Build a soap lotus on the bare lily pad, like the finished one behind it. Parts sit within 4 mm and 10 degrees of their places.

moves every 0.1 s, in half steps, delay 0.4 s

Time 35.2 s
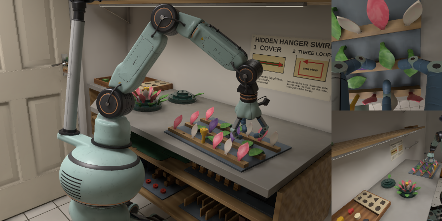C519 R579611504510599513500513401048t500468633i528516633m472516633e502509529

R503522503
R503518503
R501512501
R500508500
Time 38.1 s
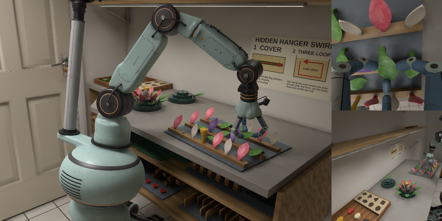C519 R579611506510599511500511401040t500473633i525514632m476514633e502509531

R453476611491494508500
R451480615490494509500
R450484614490494509500
R451486615490494509500
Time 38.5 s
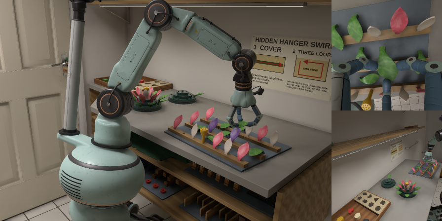C519 R573603519508599509501509400040t500473633i525514632m476514633e491504539

R450488617490494509500
R451492615490492509500
R451494615491492511500
R451494615491494511500
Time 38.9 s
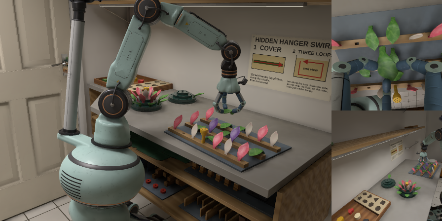C519 R563599544502600501505501400040t500473633i525514632m476514633e481501547

R451496615491494511500
R453498617491492511500t500505497i495496499m506499497
R451502618491494511500
R450504620491494511500
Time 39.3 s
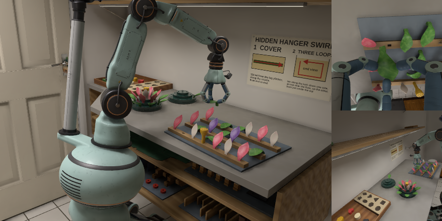C519 R553597567496600493510494401040t500473633i525514632m476514633e478501550

R451504618491494511500
R453506620492494512500
R451510621492494512500
R451514621492494512500
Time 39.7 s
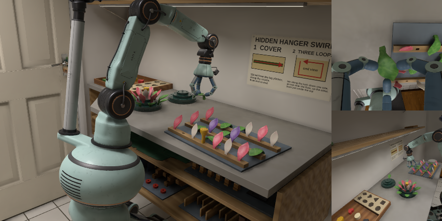C519 R542596592489598485516487402040t500473633i526515633m477514632e480503558

R451516615492494512500
R451518613495494510500
R456522606495496507500
R465524583497498506500
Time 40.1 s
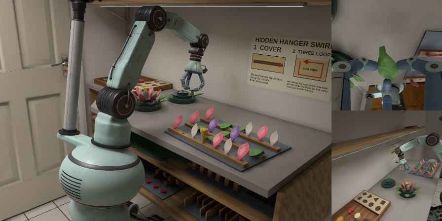C519 R531597618483596477522481404040t500473633i526515633m477515632e486511571

R475524558
R484528533
R494532517
R498526507
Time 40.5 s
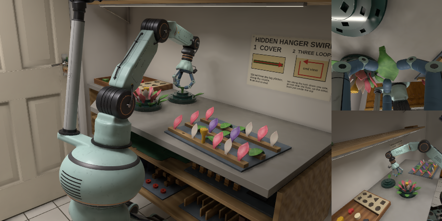C519 R519601645477593470528477407040t500473633i526515633m477515632e490527592

R500518503
R500508500
Ri493496497
hold
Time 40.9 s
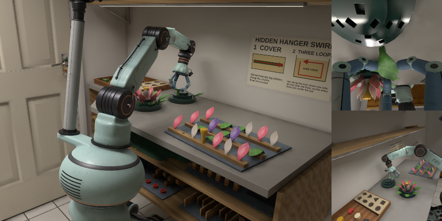C519 R517607651476592470528477407040t500473633i526515633m477515632e490531595

hold
R500502500500500497500
R497506500498500491500
R494510500498500489500
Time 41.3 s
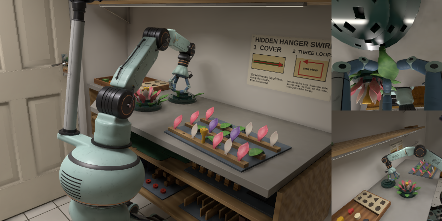C519 R517609651476592470528477407040t500473633i526515633m477515632e490532596

R496510498
R497508497
R499508499
R497508497
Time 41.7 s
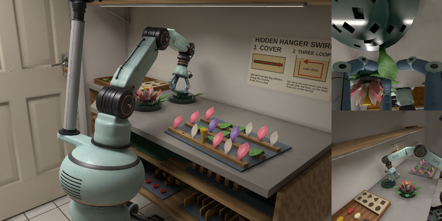C519 R516610651479593470527476407040t500473633i526515633m477515632e489531596

R499506499
R501506501
R501510501
R500510500
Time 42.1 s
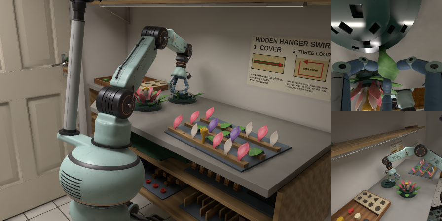C519 R516612651482593469527475407040t500473633i526515633m477515632e488530596

R500510500
R500510500
R500510500
R500508500
